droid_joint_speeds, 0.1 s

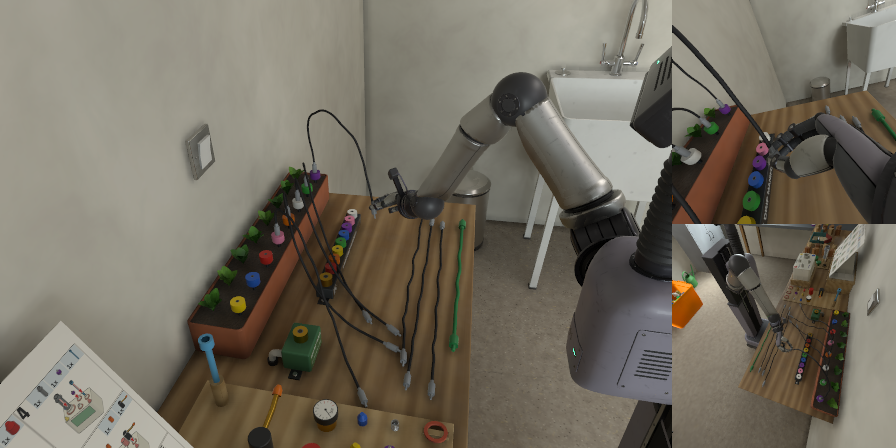R joints 146 19 -18 116 40 41 60, 517 -427 142, 88 -14 -46, -27 -94 -23, 6, tips 13 29 105, 20 47 105, 4 47 105, -9 36 47. Torso joints 731. Base. Camera 325 628 808, 23 -80 -56, -97 -24 -5

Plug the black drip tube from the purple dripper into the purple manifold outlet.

[-0.68, 0.72, 0.15, -0.70, -1.52, 0.62, 0.50, 1.00, 0.000, 0.000, 0.000, 0.000, 0.000, 0.000, 0.000, 0.000, 0.000, 0.000, 0.000, 0.000, 0.000, 0.000, 0.000, 0.00]
